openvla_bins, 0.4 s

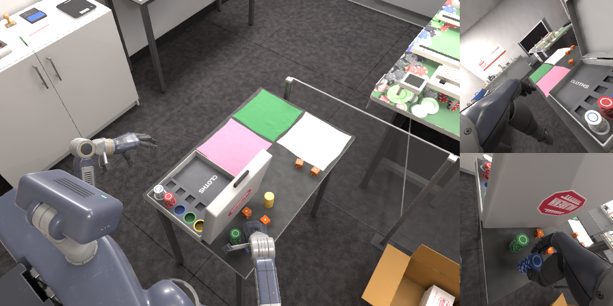R 71 316 1257, 2 60 80, -10 -79 60, 32, tips 15 23 124, 24 69 125, 7 70 125, -10 42 57, -22 41 52. L -335 7 1357, 31 41 86, -78 63 -2, 96, tips 15 12 123, 21 -106 124, 4 -106 125, -13 -107 122, -28 -104 102. Base. Camera 1284, -2 -60 -80

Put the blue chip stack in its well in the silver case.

87 162 95 129 137 139 45 128 128 128 128 128 128 128 128 128 128 129 127 128 129 127 128 128 128 128 128 128 255 128 128 128 128 128 128 128 128 128 128 128 128 128 128 128 128 128 128
